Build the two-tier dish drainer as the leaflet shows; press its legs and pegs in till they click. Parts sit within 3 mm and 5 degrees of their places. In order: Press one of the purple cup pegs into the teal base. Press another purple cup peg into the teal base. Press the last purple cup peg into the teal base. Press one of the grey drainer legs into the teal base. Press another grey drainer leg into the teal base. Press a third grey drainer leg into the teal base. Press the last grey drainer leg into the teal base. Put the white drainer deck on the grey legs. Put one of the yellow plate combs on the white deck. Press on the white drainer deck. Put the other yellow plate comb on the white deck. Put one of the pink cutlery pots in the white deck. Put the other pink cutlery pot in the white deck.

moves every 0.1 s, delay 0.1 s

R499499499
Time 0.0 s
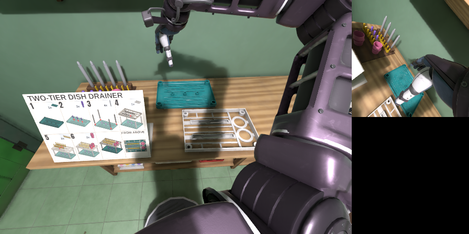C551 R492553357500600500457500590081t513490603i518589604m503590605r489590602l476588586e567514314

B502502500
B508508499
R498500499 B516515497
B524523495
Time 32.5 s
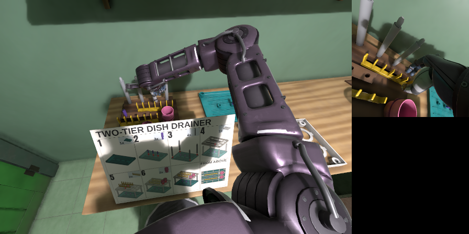C551 R476606365504600500507500600030t513518604i520561606m506560605r492534555l482533550e535537330

R441507492500494503500
R442509492500494503500
R445513493501495502500
R450516494501496502500
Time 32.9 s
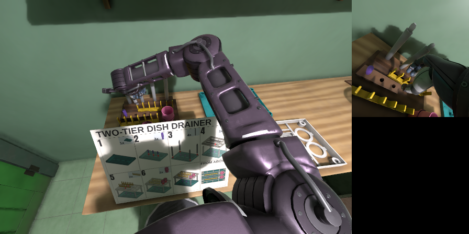C551 R453609362502600499498501600030t513518604i520561606m506560605r492534555l482533550e516542328

R458518495
R469518496
R482517497
R492514499501499500500
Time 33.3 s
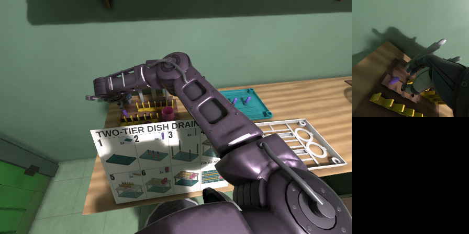C551 R435616361500600500495500600030t513518604i520561606m506560605r492534555l482533550e499551322

hold
R500503499
hold
hold
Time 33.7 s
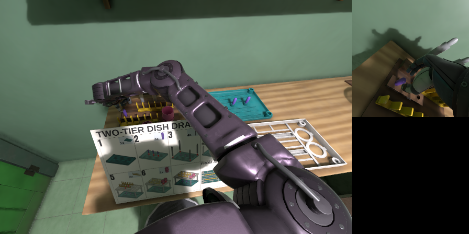C551 R434619361500600500494500600030t513518604i520561606m506560605r492534555l482533550e498553321

hold
R500503500
R500508500
R500514500
R500516500500500501500t500505500i500494500m500495500
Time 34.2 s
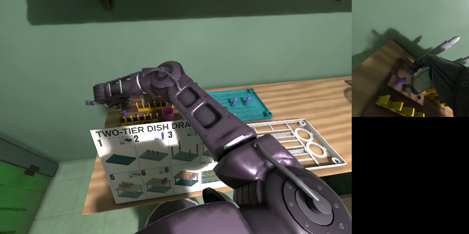C551 R434622361500600500494500600030t513518604i520561606m506560605r492534555l482533550e498555321

R500514499
R500510499i500494500m500495500
Rt500504500i500494500m500495500
R500502499i500494500m500495500
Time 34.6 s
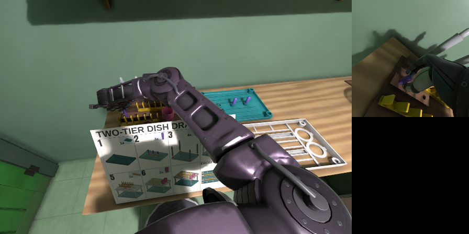C551 R434626361500600500494500600020t513523604i520555606m505556605r492534555l482533550e498557321

Rt500503500i500494500m500495500
Rt500504500i500493499m500495500
R500500499t500499500i500498499m500495500
Rm500495500
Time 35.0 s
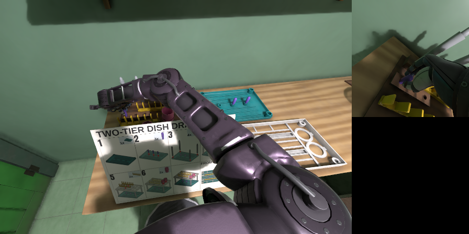C551 R434627361499600500494500600011t512525605i520548606m506549606r492534555l482533550e498558321

Rt501506499i499497499m500499499
Rt501514497i499494499m499498498r500500499l500500499
Rr500500497l500500498
Rt501513496i499492497m500495497l501500498
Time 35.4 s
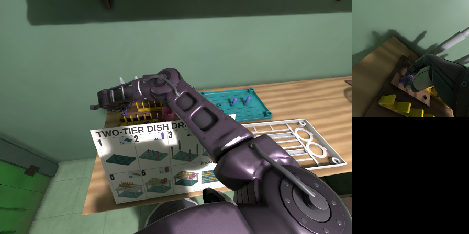C551 R434627361499600500494500600009t513526605i520548606m505549605r492534554l482533549e498558321

Rm500494497l501500498
Rr500500498l501500498
R500500499r500500498l500500498
Rr499500498l500500498
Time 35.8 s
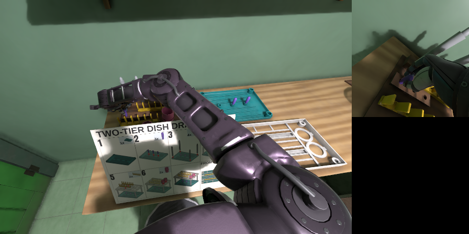C551 R434627361499600500494500600009t512526604i521547605m505548605r492534552l483533547e498558321

hold
Rr500500498l500500498
hold
R500497498
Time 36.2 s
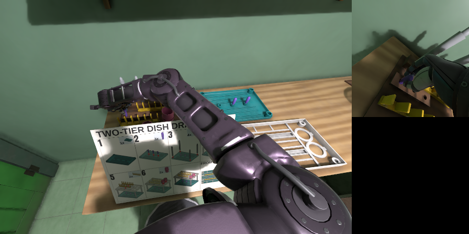C551 R434627361499600500494500600008t512526604i521547605m505548605r492534550l482533545e498558321

R500491498
R502482499t503513496i498492497m500495498r500501499l500501499
R505473499
R516468499
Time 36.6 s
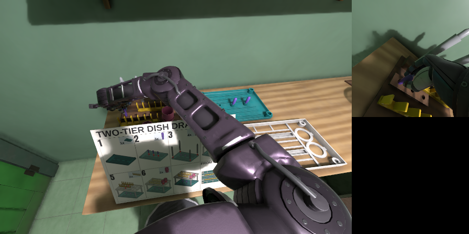C551 R435624361499600500494500600008t512526604i521547605m505548605r492534548l482533544e499556321

R530468498
R544471500i497491497r499501499l500501499
R554476501t503515495i497490496m499494497
R558483503t503517494m499493497
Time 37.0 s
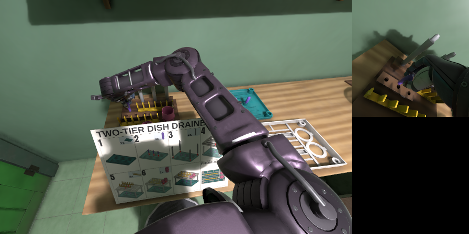C551 R447611361499600501494499600009t512526604i520547606m506548605r492535547l482535543e516543328

R560488504t503518494i497489495r500501500
R560492506
R561494508
R560497510
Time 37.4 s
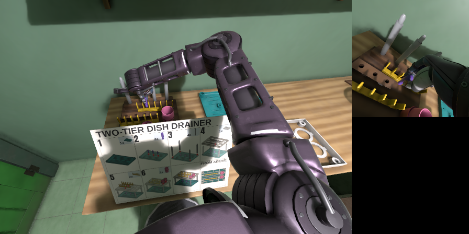C551 R467607363499600501494499600008t512527604i520547605m505548605r491536547l482535542e533539330

R561498511
R560499511
R560498510
R560498509
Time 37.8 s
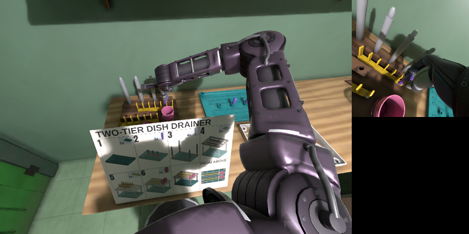C551 R491606368499600500494500600008t512527604i519547605m505548605r492536547l482535542e555539328

R560498508
R560498508
R560500508
R560502508
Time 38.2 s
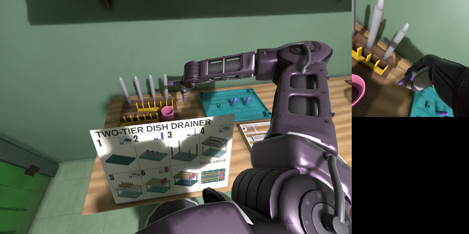C551 R514606371499600500494500600008t512527604i519547605m505548605r492536547l482535542e575541320

R560505509
R559508509500500499500
R558510510
R556514510
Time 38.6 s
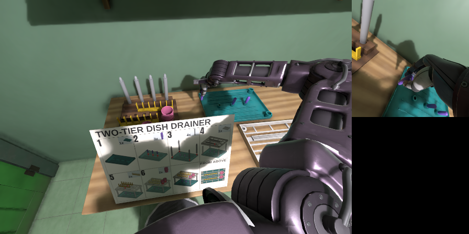C551 R541608376500600500494500600008t512527604i519547605m505548605r492536547l482535542e592548307

R553517510
R546520509
R536522507
R523521505
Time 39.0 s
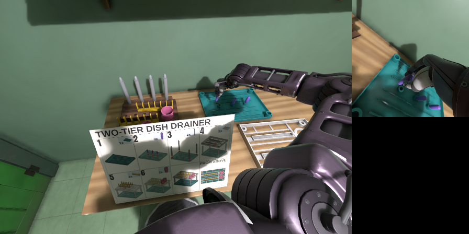C551 R558614379500600500494500600008t512527604i519547605m505548605r492536547l482535542e596551302

R512517502
R504511501
R500506499
R499503499
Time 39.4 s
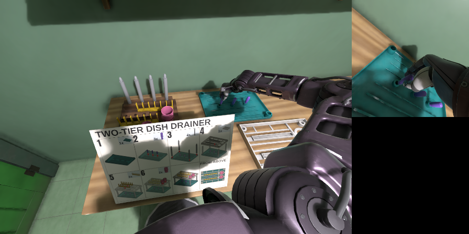C551 R565622381500600500494500600008t512527604i519547605m505548605r492536547l482535542e596552302

hold
R499501499t502518494i498488495m500494498
hold
hold
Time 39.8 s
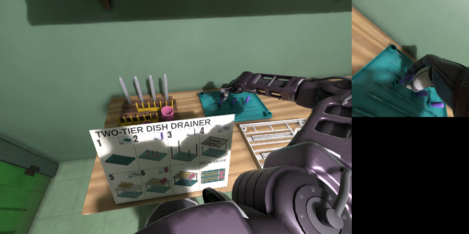C551 R565622381500600500494500600008t512527604i519547605m505548605r492536547l482535542e596552302

hold
hold
hold
R499499500
hold
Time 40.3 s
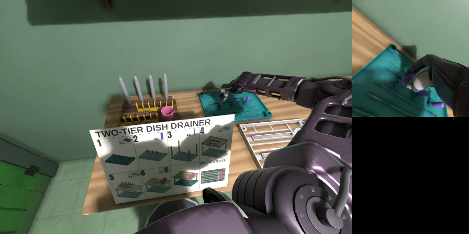C551 R565622381500600500494500600008t512527604i520547605m505548606r492536547l482535542e596552302

hold
hold
R498500499501500499500
R497502499503500498500
R497504499504500498500
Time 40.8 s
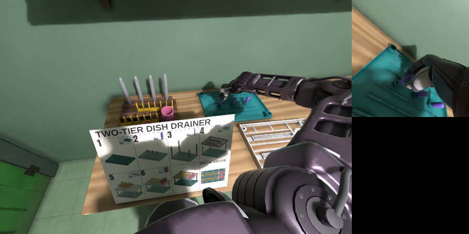C551 R565623381501600501494499600008t512527604i520547605m505548606r492536547l482535542e596552303

R497505499
R498506499
R499506500
R500506500
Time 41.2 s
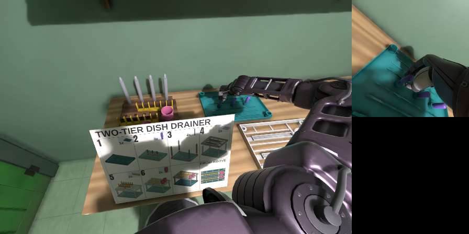C551 R564625381502600504494496600008t512527604i520547605m505548606r492536547l482535542e595553303

R499505499t503512496i498490496m500496498
R499506499
R499506499
R499506499
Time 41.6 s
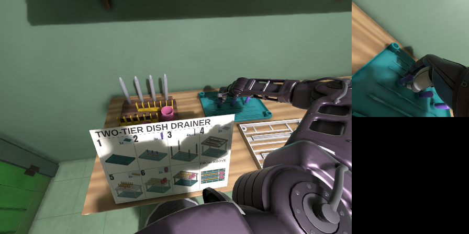C551 R564628381502600504494496600008t512526604i520546605m505548605r492536547l482535542e594553304

R499505499e499505499
R500506499t503514496i498490496
R500507499t503516495i498489495m500495498
R500508500t503518494i497488495
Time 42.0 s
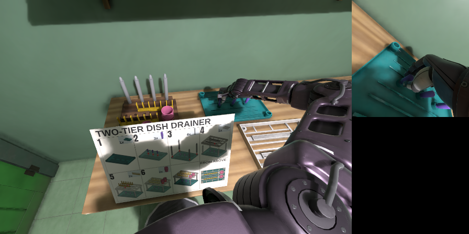C551 R564628382502600504494496600008t512526604i520546605m505548605r492536547l482535542e594554305

R500510500
R500511500
R499500500t504518494
R500500500t503518494i499492497m499492497
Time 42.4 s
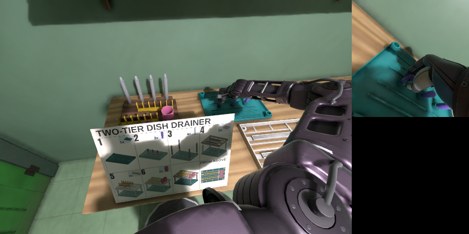C551 R564628382502600505494495600008t511527604i519545605m505548605r492536547l482535542e594555306

hold
hold
hold
hold
R499499499
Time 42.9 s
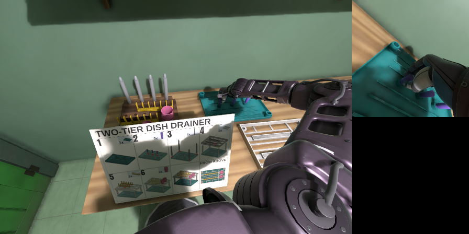C551 R565628382502600504494496600007t511527604i521545605m505548605r492536547l482535542e594554304

R499498499
R499498499
Rt502514495i497492497m500493496
Rt502512497i497493498m500494497
Ri497493497
hold
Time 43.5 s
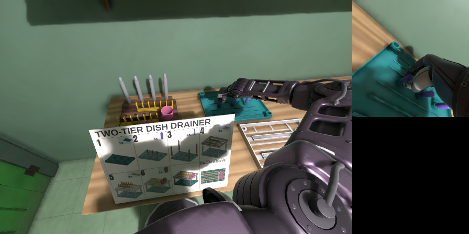C551 R564628381502600504494496600008t511526605i520546605m505548605r492536547l482535542e595554303

Rt501506498i499496498m500497498
R499498499t500500499i501500500m500499500
Rt500498500i501502500m500502500
Rt500496500i500504500m500504500
Rt501495500i500510500m500507500r500500501l500500501
Rt501497500i499508500r500500503l500499503
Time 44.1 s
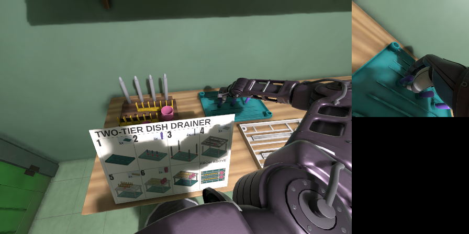C551 R564627381502600504494496600015t511523604i520550605m505552605r492536547l482535542e595554303

Rt501500500i500505500m500503500r500499503l501498505
Rt501502500i500501500r500498506l500499503
R499497499t501498500i500504500m500504500
R499491499r500500503l500500501
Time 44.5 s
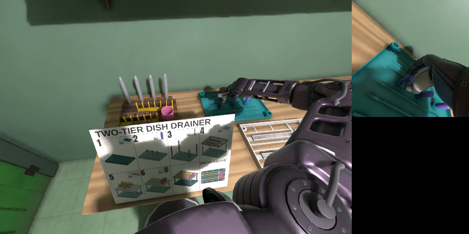C551 R564627381502600504494496600021t512522604i520556606m505556606r492535552l482533547e595554303

R497486499t500497500i500503500r500500502
R494484499l500500501
R488483498t500497500i500502500m500502500l500500501
R480481498l500500501
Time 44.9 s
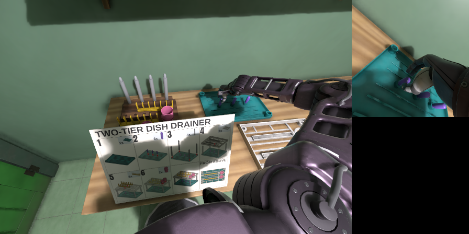C551 R563622381502600504494496600028t513519604i520560606m505560606r492534555l482533548e596553302

R469477497500499500500l500500501
R459472497499498500500l501500501
R453470496499497500500
R450468495499496500500
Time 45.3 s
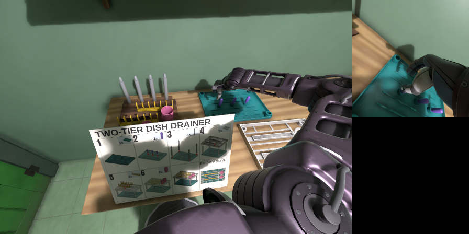C551 R551613380502600503492497600032t513517604i520562606m505562606r492534555l482533549e593551306

R449468495500495500500l500500501
R448467495500495500500e479484519
R448469496499495500500e476483520
R447468496499495500500e473481520
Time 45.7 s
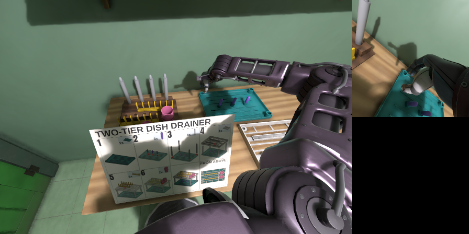C551 R531601379502600503486497599032t513517604i520562606m505562606r492534555l482533550e585545313

R448470496499496500500e471482519
R448469496500496501500
R447470496500495501500
R446472496499495500500
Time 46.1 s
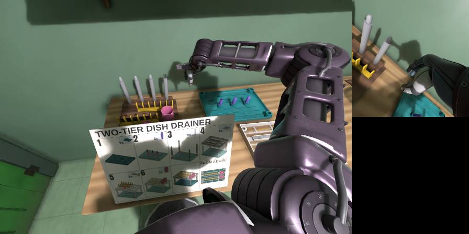C551 R512589377501600502481498598032t513517604i520562606m505562606r492534555l482533550e573538320

R445475497499495500500
R443477499500495500500
R442481501500495501500
R442485502500496501500
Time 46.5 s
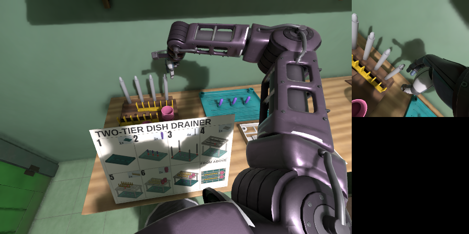C551 R493580377501600501475499597032t513517604i520562606m505562606r492534555l482533550e560534325

R440489502500496501500
R441493502500495500500
R440495503500495500500
R440498503500495500500
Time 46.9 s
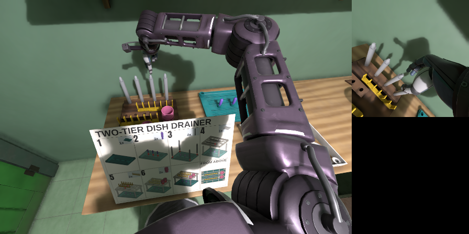C551 R467576378501600500468500595032t513517604i520562606m505562606r492534555l482533550e534532328

R441502503500496501500
R444506502501496501500
R452512502
R462517502
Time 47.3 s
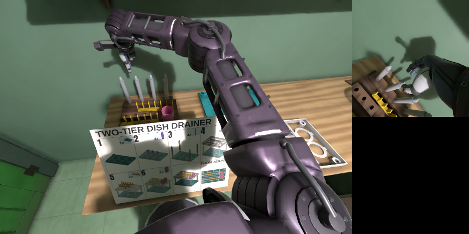C551 R445577379500600499463501593032t513517604i520562606m505562606r492534555l482533550e512536325

R475518501501499500500
R488516501
R496510500
R500505500
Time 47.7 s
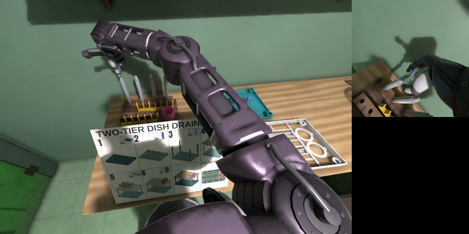C551 R437583380500600500462501592032t513517604i520562606m505562606r492534555l482533550e504540323

hold
hold
hold
R500503498
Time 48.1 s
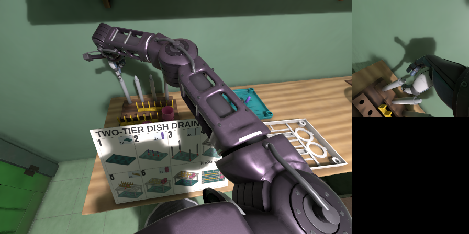C551 R436584380500600500462500592032t513517604i520562606m505562606r492534555l482533550e504541323

R500509498
R500517499
R500522499
R501527499
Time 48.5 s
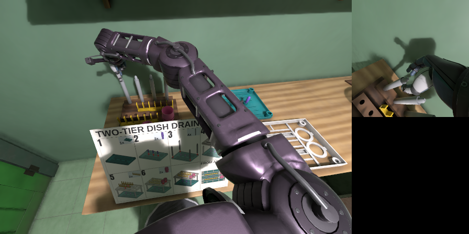C551 R436589380500600500462500592032t513517604i520562606m505562606r492534555l482533550e504543324

R500530499
R500529499
R499524499500500501500t500505500i500494499m500494499
R500517498i500494499
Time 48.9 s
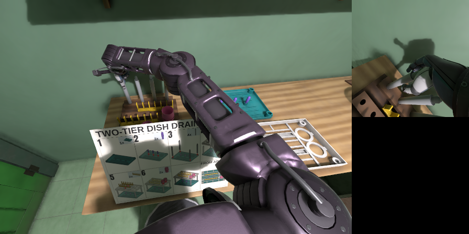C551 R436601381500600500462500592030t513518604i520560605m505560606r492534555l482533550e504550324

R500511498i500495500m500494500
R500505499t500504500i500497500m500495500
R500502499t500504500i500496500m500495500
Rt500504500i500496500m501495500
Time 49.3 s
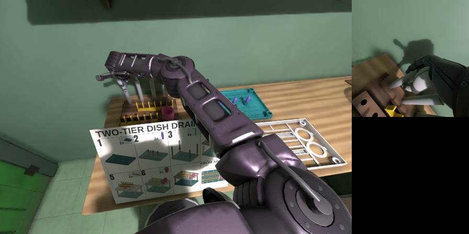C551 R437604381499600500462500592019t513523604i520555605m505554605r492534555l482533550e504551324

Rt500504500i500496500m501495500
Rt500499500i500496500m501500500
Rt500504499i499499500m500498499
Rt501510497i499498499m499496498r500500499l500500499
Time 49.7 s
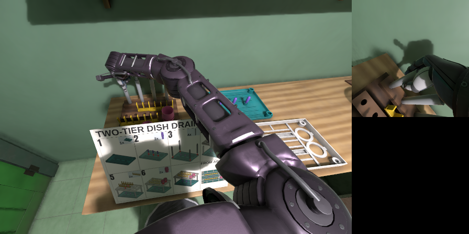C551 R437604381499600500462500592016t513523605i520551605m506551606r492534555l482533550e504551324

Rt501516495i499496498m499493497r500500497l500500498
Ri499494498m499492497l501500498
Rt501514496i499493498l501500498
Rr500500498l501500498
R500499498t501514496r500500498
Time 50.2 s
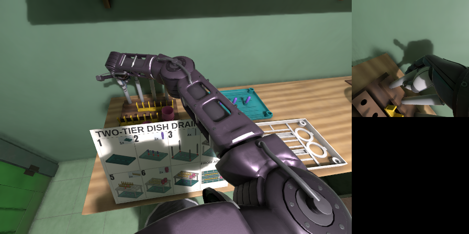C551 R437605381499600500462500592013t513525604i520552605m505550605r492534552l482533547e504551324

Rr500500498l500500498
hold
Rr500500498l500500498
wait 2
R500493498r500501498l500501499
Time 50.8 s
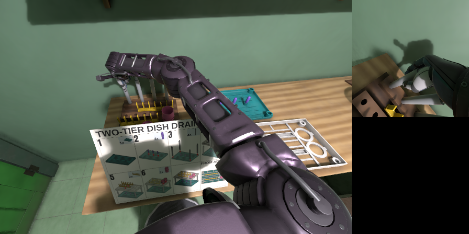C551 R437604380499600500462500592013t513526604i520552605m505550605r492534549l482533544e504551324

R500486498
R500474498
R501465497
R506458492
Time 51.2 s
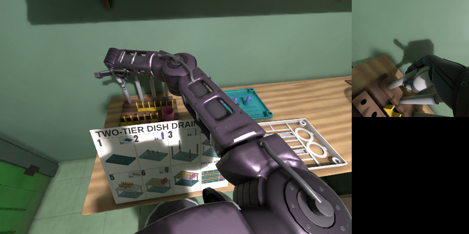C551 R437600380499600500462500592013t513526604i520552605m505550605r492535547l482534543e505549324

R515457485500501500500t500514496r499501499l500501499e523467506
R529461479500503500500
R542467475500504499500
R553477479499504499500
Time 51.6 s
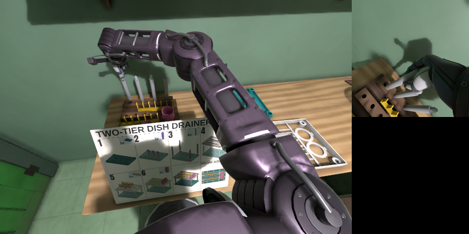C551 R442584376499600501463499593013t513526604i520552605m505551606r491536547l482535543e514537326

R558485486499505500500
R561492494499505500500
R563496500499505499500
R563499506499505499500
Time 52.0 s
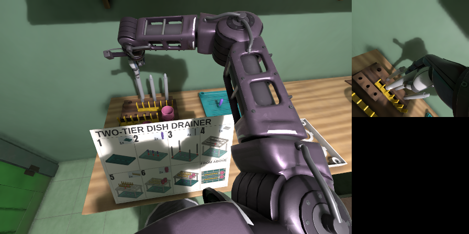C551 R463577370499600501469499595013t512526604i520552605m505551606r491536547l482535542e537530328

R561501509499505499500
R561503513500505499500
R560503516500505499500
R558503520500505500500
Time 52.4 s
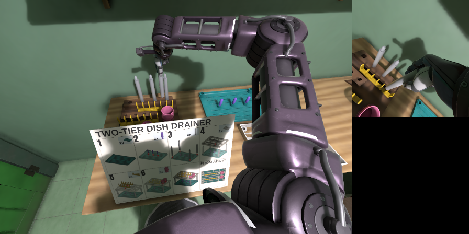C551 R491578375500600500476499597013t512526604i520552605m505551606r491536547l482535542e561533324

R558503523500505500500e535508487
R556505526500505500500e527507489
R553506528500505499500
R552510530500505499500
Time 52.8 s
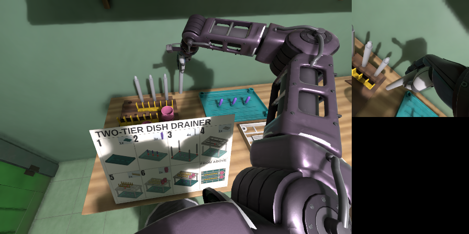C551 R513580385499600500483500598013t512526604i520552605m505551606r491536547l482535542e572536320

R550514531500505499500
R548519530500504500500
R544522527501504500500
R536525522
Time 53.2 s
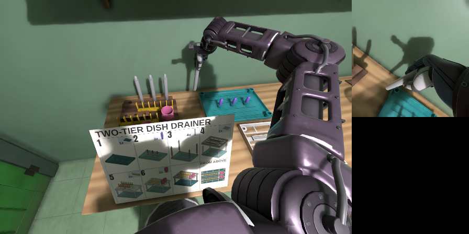C551 R532586397500600499488501599013t512526604i520552605m505551606r491536547l482535542e575541319

R525524516
R514520509
R506515503
R501509500
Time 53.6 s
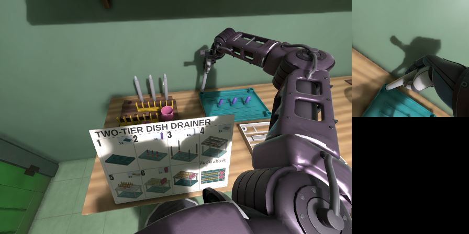C551 R541594403500600500490500599013t512526604i520552605m505551606r491536547l482535542e575545320

R500505499500501500500
R499501499
R499501498
hold
